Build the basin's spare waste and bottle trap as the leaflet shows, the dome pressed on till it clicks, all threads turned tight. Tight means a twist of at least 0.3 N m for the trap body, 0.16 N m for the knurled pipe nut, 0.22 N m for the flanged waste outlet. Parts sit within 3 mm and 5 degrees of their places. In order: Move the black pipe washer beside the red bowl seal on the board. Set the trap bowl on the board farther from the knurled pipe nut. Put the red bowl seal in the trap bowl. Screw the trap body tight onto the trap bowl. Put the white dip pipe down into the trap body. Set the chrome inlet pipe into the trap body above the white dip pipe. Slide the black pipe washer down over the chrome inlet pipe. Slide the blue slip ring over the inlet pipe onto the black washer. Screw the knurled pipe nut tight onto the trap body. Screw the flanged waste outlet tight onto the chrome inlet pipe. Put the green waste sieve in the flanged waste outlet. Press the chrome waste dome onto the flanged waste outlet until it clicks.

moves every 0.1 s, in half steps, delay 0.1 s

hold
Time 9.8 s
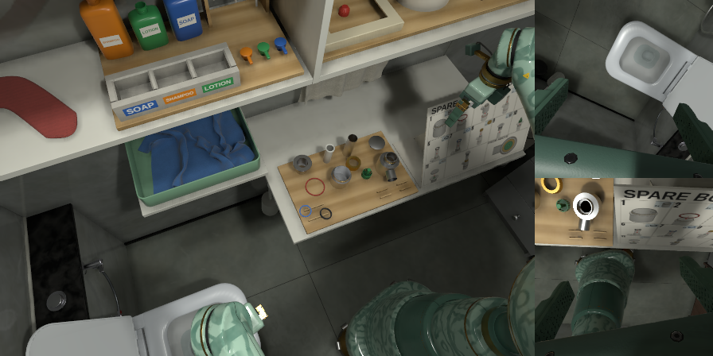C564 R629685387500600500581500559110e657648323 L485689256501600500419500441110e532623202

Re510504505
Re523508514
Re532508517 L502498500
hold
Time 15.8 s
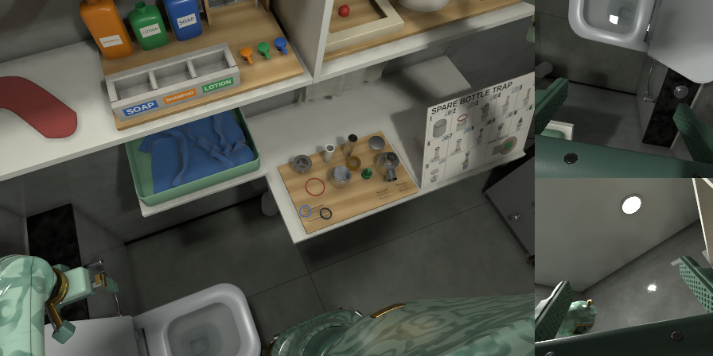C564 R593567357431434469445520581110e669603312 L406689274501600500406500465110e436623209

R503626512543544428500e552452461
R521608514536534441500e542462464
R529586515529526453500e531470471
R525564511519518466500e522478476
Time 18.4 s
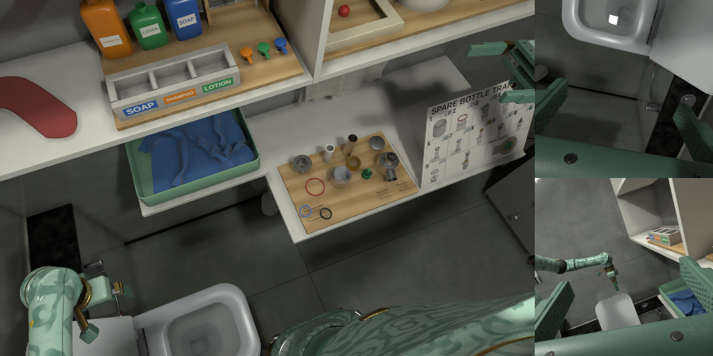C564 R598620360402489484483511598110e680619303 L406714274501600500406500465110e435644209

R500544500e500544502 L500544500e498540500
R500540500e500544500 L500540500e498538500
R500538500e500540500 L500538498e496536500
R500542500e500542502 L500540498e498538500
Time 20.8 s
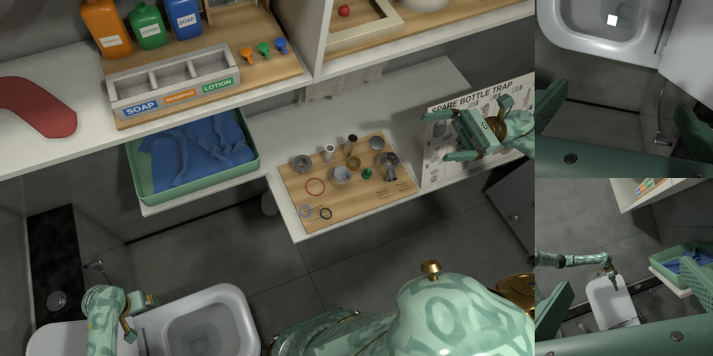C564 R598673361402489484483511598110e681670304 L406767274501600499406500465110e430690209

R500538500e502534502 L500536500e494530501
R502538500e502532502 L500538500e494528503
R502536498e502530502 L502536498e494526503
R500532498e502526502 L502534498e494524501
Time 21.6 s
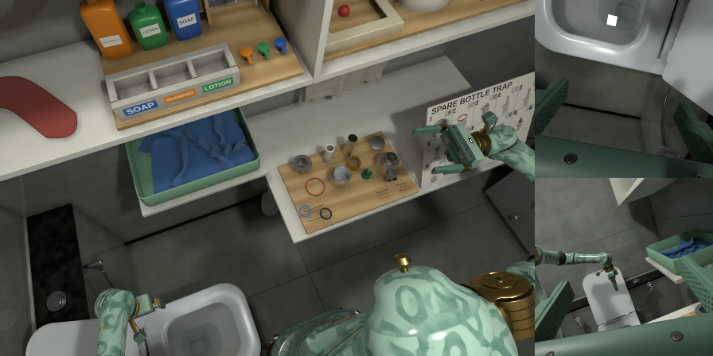C564 R598689361402489484483511598110e682682305 L406783274501600500406500465110e427701210

R500528498e502522502 L500528500e490518503
R500522498e502518502 L500524500e490512503
R500516498e502514500 L500516500e494506503
R502508498 L500508500e498504500
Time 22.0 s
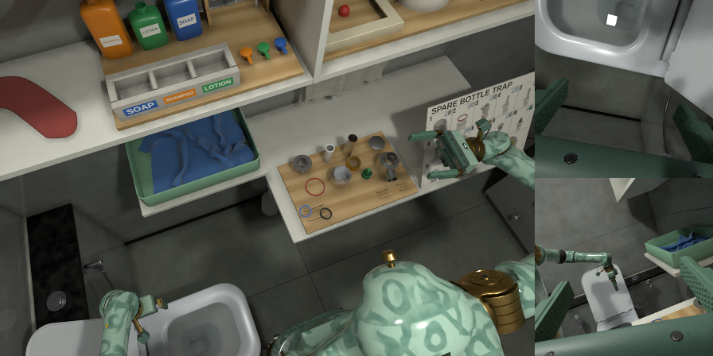C564 R598695361402489484483511598110e683686305 L406788274500600500406500465110e425704211

Le500502500
hold
hold
R487508489508494501460 L500502498502516504474
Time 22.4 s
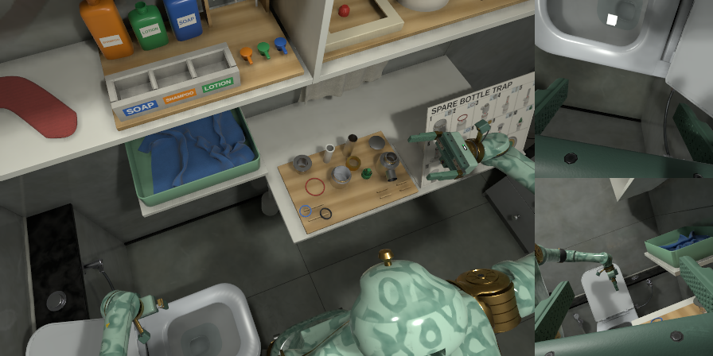C564 R598695360402489484483511598110e683686305 L406789274500600500406500465110e425704211

R474512477516486502460 L500502496501530510500
R471514473522480502460 L500500496501536514500
R474514475526476503478 L500498498503536514500
R478514478528474501500 L502500498503536512500
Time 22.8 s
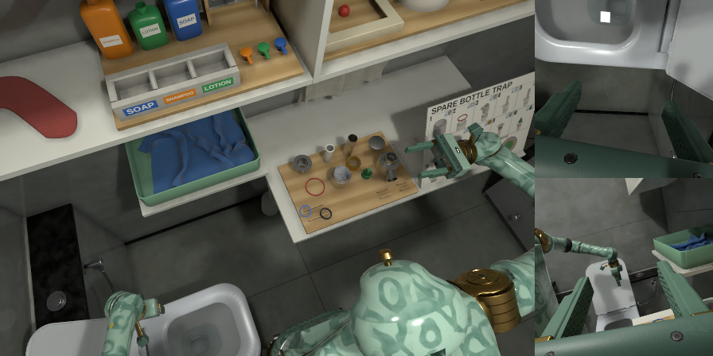C564 R593698356405490472472498596048e680693310 L406789273493600501401493485084e425701209

R478512478530474501500 L504498502501536512500
R478512478530476501500e473542529 L506498505501536512500
R480514478528476503500 L505496507501538512500
R480516478528474503500 L507496509501536512500
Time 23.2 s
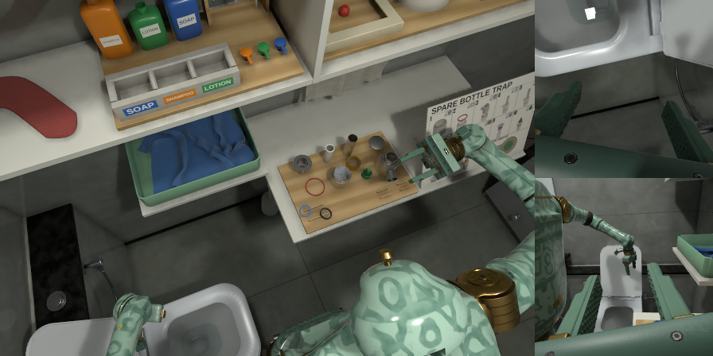C564 R589700351412498453455478586048e674702316 L407789274485599505402484512084e424698209

R480514478528474501500 L509496511503536514500
R480516480528474501500 L511496513503536514500
R480516480528476501500 L513494513501536514500
R480518482528476501500 L513494515501536514500
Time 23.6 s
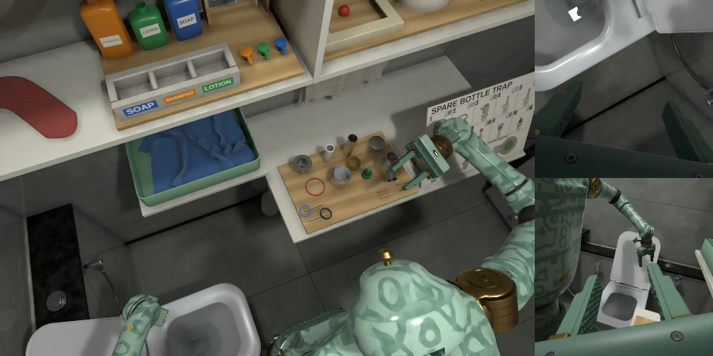C564 R584704347422508438440461570048e667706323 L409788276477597512411475538084e424697208

R480520482528474501500 L514494517501536512500
R481520484528474503500 L516492520501534514500
R481520486528474503500 L518492522501534514500
R483522486530476501500 L520490524503536514500
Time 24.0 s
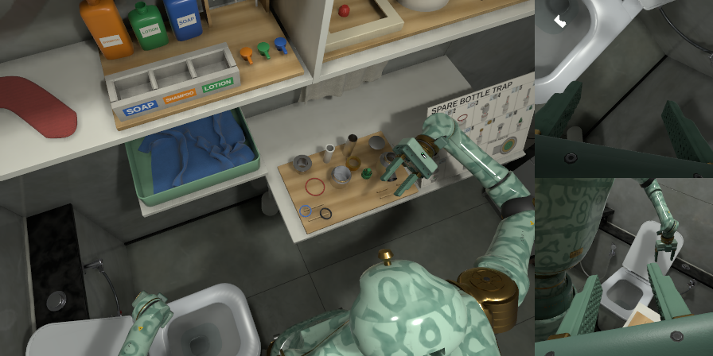C564 R580708344435521427430447548048e660708329 L412786280471594519427466559084e424698208

R483524488530476501500 L522490524503536514500
R483524488528474501500 L526490527500534516500
R483524490528474501500 L527488529500534516500
R483524492528476501500 L527488531502536516500
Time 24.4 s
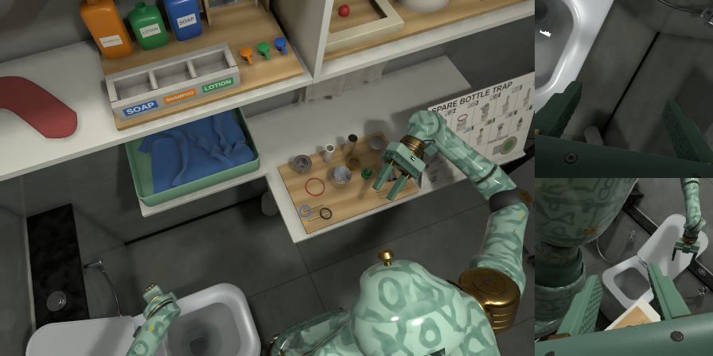C564 R576713341449537422424439522048e654707334 L417784286467590528449459576084e425700208

R483524492530476503500 L529486529502536516500
R484526494530474503500 L533486531503534514500
R484528496528474501500 L535486534502534516500
R484528498528476501500 L537484536504534517500
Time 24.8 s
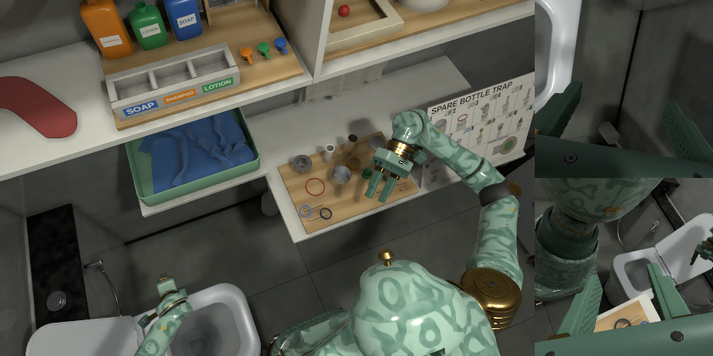C564 R573719340463552423423436494048e648705339 L424782293466586538476453585084e426705209

R486528499528476501500 L539484536504534517500
R486528499530474503500 L543482536504534517500
R486528503530474503500 L545482537504534519500
R488530503530476501500 L546480539504534519500
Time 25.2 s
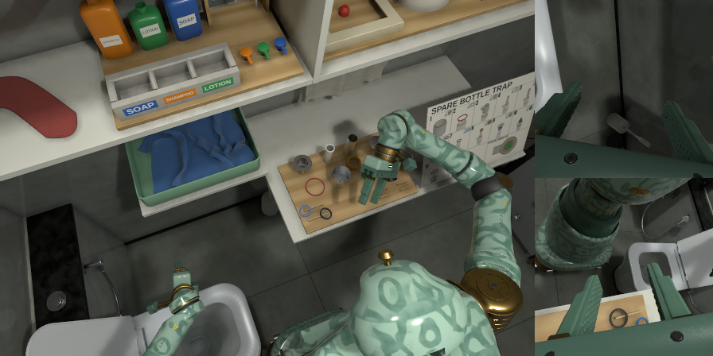C564 R569725340476568430428439466048e642702342 L432778301466581549505450586084e427710210

R487530505528476501500 L550480539504534519500
R487528505528476503500 L552480539506532519500
R487528507528476503500 L556478540506532519500
R487528507530474501500 L558476540506534519500
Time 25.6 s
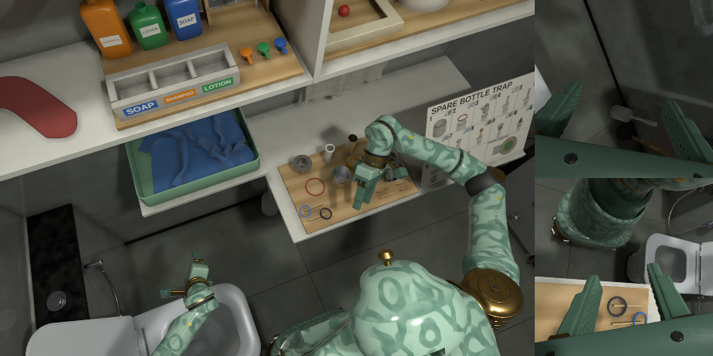C564 R567732341487581443437448442048e638700344 L443774309469574560532449580084e429718214

R487530509530474501500 L560476540508534517500
R487528509528476503500 L562476540508532517500
R487528509528476503500 L566476541508532519500
R487528511530476503500 L571474539510532519500
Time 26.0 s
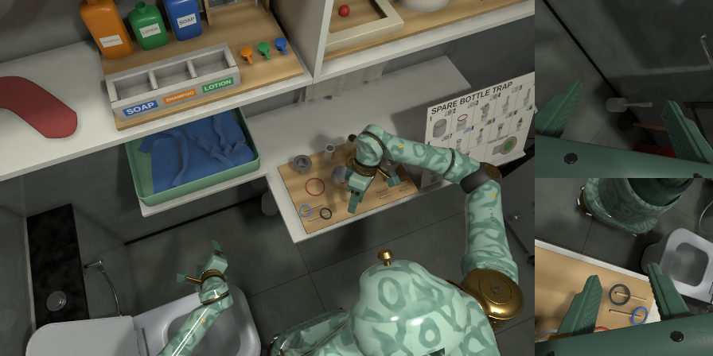C564 R564738343495591459450462422048e635698346 L456769318476567570557452566084e432726219

R487528511530474503500 L572474539510532519500
R487526509528474501500 L577472538510532519500
R487526509528476501500 L575474536510530517500
R487526511528476503500 L546482521507520511500
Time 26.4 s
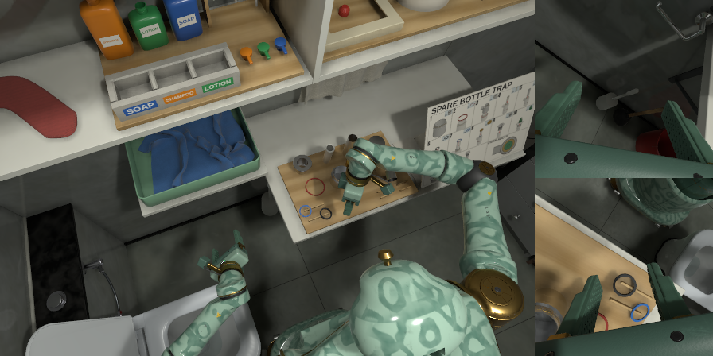C564 R561745345500598479467480408048e632697347 L472764326484559580578458547084e437733227

R485528509528476503500 L518494506
R479534508524480502500 L502498500
R473542507518484502500
R473546509510492501500
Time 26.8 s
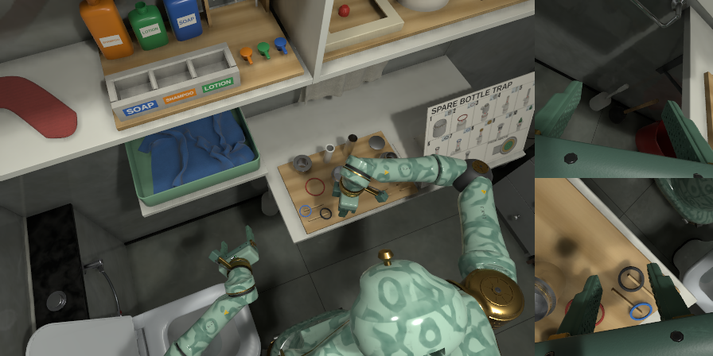C564 R557752347500600497483497402048e628699347 L476762328487556582582459541084e437733228

R475542506
R486526503 L500500498
hold
R500500500
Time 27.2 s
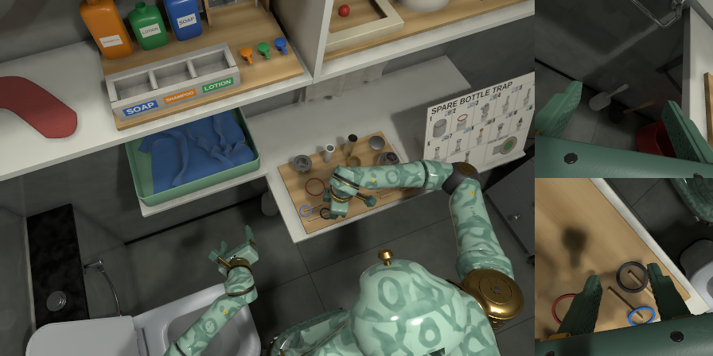C564 R553759349501600500485500401048e625702347 L476762328487556582581459541084e437733228

hold
R498500498500502500500
R490508497500512500500
R480520494500524500500
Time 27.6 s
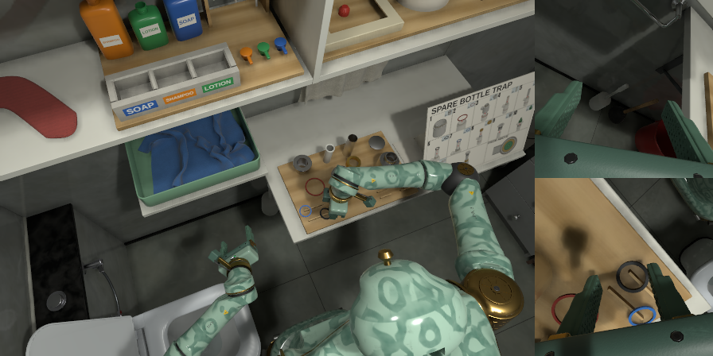C564 R552760349500600500481500402048e624703347 L476762328487556582581459541084e437733228

R478528494500528500500
R480530494500524502500
R490530497500514502500
R498526498500506500500
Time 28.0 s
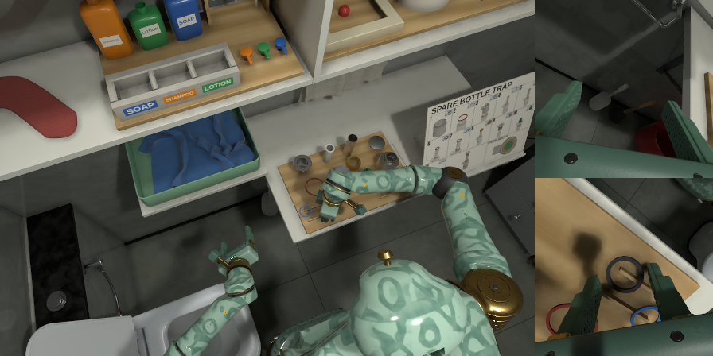C564 R548766348500600499465500406048e620708346 L476762328487557581581459541084e437733228

R500516500
hold
hold
R500500500502500500486
hold
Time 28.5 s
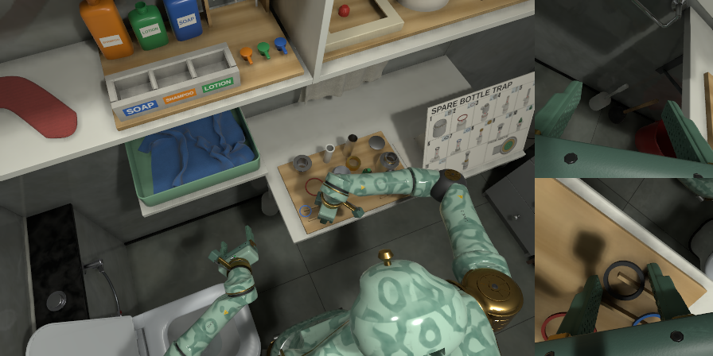C564 R548768348500600500465500406048e620709346 L476762328487556582581459541084e437733228

R500500500500500500500
hold
R500496500500498500500
R498476500500492500494
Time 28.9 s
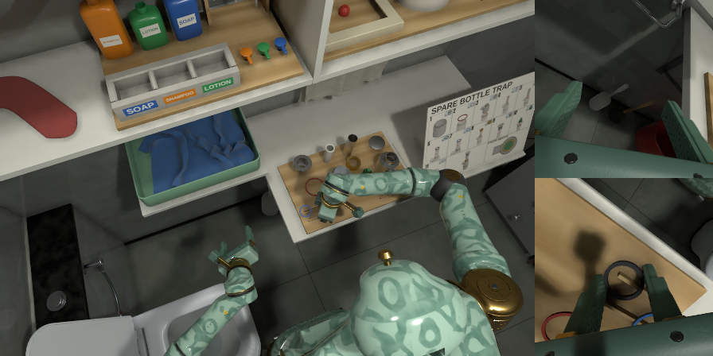C564 R548768348500600500465500406039e620709346 L476762328487556582581459541084e437733228

R494456503500486500500
R483456514500478500500e483474508
R469472525500468500500
R461490532500464500500
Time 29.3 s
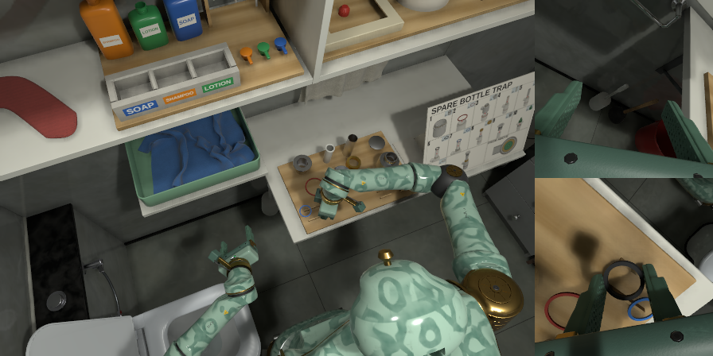C564 R545761350500600500477500403039e616704348 L476762328487556582581459541084e437733228

R458500534502464500500
R458504534502464500500
R458504536502464500500
R458506534500464500500
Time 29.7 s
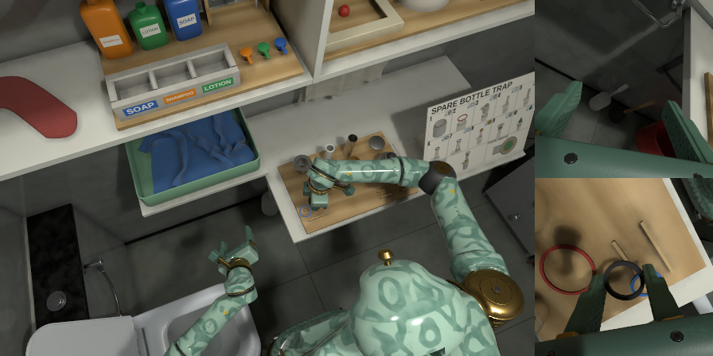C564 R536761357501600500505500400039e606701348 L476762328487556582581459541084e437733228

R456506534500462502500
R459512532500462502500
R465518531502464500500
R476526522502468500500
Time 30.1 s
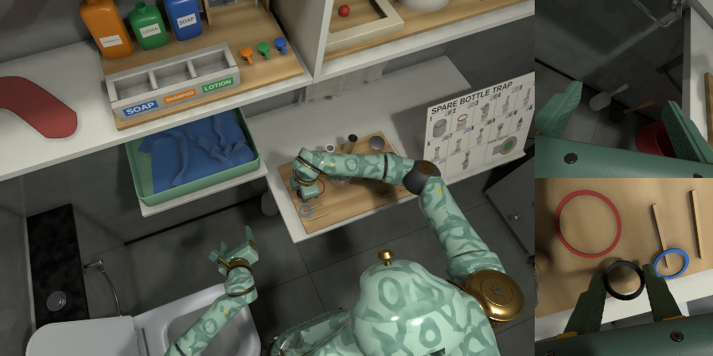C564 R528763365500600499532499405039e596700347 L476762328487556581581459541084e437733228

R485530511502474502500
R494520503502486502500
hold
hold
